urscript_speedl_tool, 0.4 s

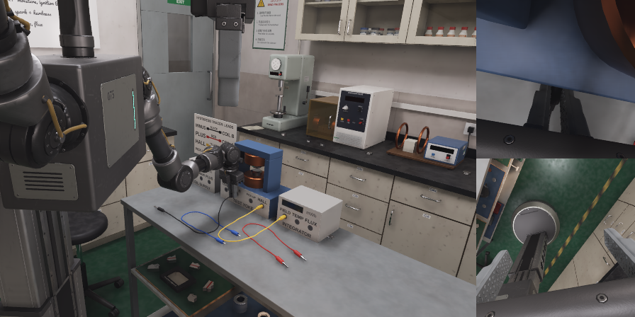R -7 52 414, 1 100 1, -1 1 -100, 110. L 5 653 1405, 11 99 11, 72 0 -70, 12. Base. Camera 709, 1 32 95, 100 -4 0

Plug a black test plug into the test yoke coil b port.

speedl(in_tool([0.000, 0.000, 0.000, 0.00, 0.00, 0.00]), a=5) # right
rq_move(0) # right
speedl(in_tool([-0.003, 0.000, -0.001, 0.00, 0.00, 0.00]), a=5) # left
rq_move(254) # left
set_base([0.000, 0.000, 0.000])
